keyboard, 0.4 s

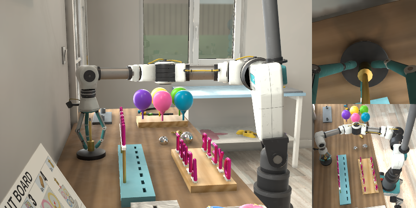R -272 447 1444, 0 100 0, 60 0 80, 35, tips 0 -24 199, 20 12 200, -21 12 199. Base. Camera 493, 0 19 98, 100 0 0

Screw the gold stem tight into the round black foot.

-
